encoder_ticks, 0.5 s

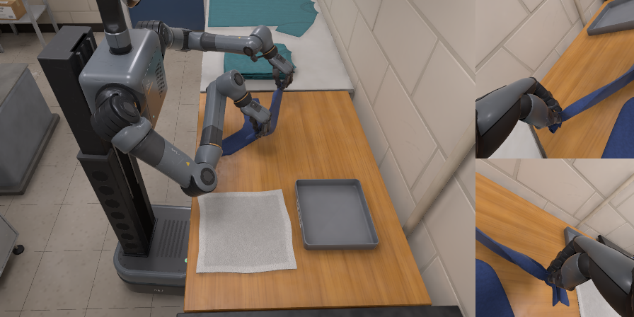R joints 42 14 -64 113 8 -115 91, 465 57 979, 0 0 -100, 96 -30 0, 0, tips 15 37 124, 24 51 125, 6 51 126, -13 47 121. L joints 4 60 -6 118 54 -66 13, 548 339 979, 1 1 -100, -96 29 -1, 0, tips 16 -39 125, 24 -54 125, 6 -54 126, -13 -47 121. Torso joints 704. Base. Camera 448 -893 1855, -5 68 -74, 100 7 0
2530,2213,1319,3333,2134,742,3088,0,15,37,124,24,51,125,6,51,126,-13,47,121,2096,2726,1979,3394,2657,1294,2198,0,16,-39,125,24,-54,125,6,-54,126,-13,-47,121,704,0,0,2048

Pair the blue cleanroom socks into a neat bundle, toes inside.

2464,2204,1156,3359,2069,741,3215,0,22,76,103,22,27,112,6,37,118,-13,48,121,1830,2701,2061,3490,2599,1399,2155,0,23,-81,102,22,-30,114,6,-40,118,-13,-48,120,704,0,0,2048
